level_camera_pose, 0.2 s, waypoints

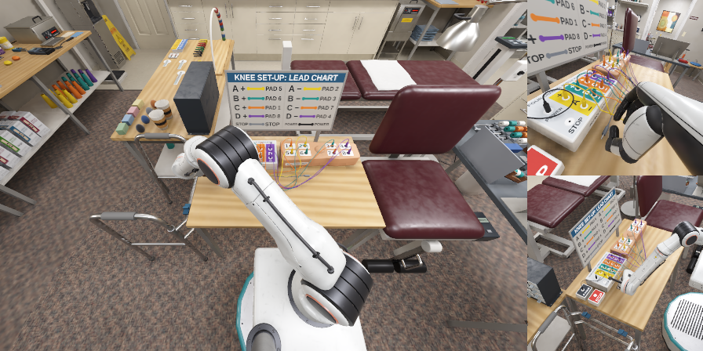R -156 784 584, 4 91 42, 99 -8 7, 2, tips 24 49 155, 26 84 156, 8 62 105, -14 57 94, -30 55 85. Base. Head 0 54. Camera 858, 0 81 58, 100 0 0
R461696396504591542599492507002t500500500i500500500m500500500r500500500l500500500 B500500500 E500500

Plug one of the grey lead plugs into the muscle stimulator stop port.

R462701395501591541600499501002r500501499
